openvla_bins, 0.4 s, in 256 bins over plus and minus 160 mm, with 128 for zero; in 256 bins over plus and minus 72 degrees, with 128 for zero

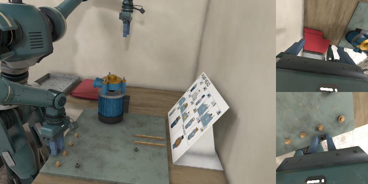R -305 216 801, -10 92 38, -26 34 -90, 27. L -69 -343 1244, -8 92 38, -8 37 -93, 110. Base. Camera 553, 8 -92 -38

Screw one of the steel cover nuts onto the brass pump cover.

128 128 128 128 128 128 21 128 128 128 128 128 128 255 128 128 128
